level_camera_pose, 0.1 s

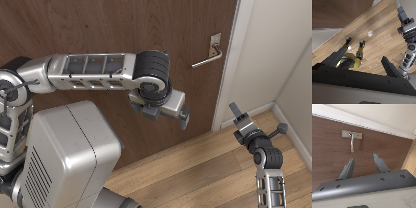R 181 931 403, -23 45 86, 49 82 -30, 57. L -51 682 293, 0 100 0, 92 0 -39, 110. Camera 1988, -8 90 43, 100 9 0
R545733351477545586549582470057 L487670323500600500592500461110

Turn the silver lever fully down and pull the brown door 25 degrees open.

R540734363474539588538588472057 L489668319500600500592500461110
